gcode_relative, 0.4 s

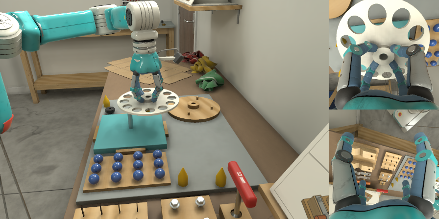R 405 -110 321, 0 0 -100, 0 100 0, 126, tips 0 -73 123, 72 0 123, 0 72 123, -72 0 123. L 420 395 141, 1 0 -100, 93 -36 1, 36, tips 0 24 123, 26 0 123, 0 -25 122, -24 0 123. Base. Camera 732 -188 425, -37 82 -45, 92 40 -2

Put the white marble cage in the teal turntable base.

T1 G91 G1 X-0.4 Y0.0 Z0.1
T2 G91 G1 X-55.1 Y-9.1 Z-7.1 A0.5 B-0.2 C-2.1 S21.2
